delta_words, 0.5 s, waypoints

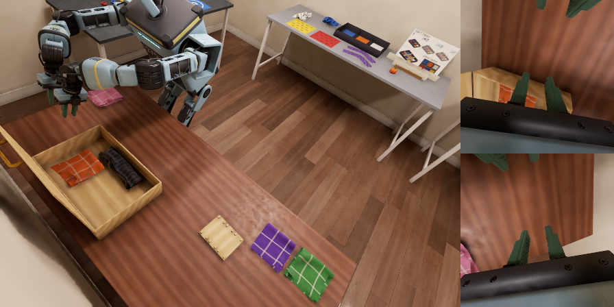R -641 853 890, -14 95 -28, -61 -31 -73, 28. L -558 853 819, -28 94 -18, 61 32 73, 28. Base. Camera 1005, 15 76 63, 98 -19 0

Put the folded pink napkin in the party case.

R up 2 away 3 tipaway 0 L up 2 away 3 tipaway 0 B423443503
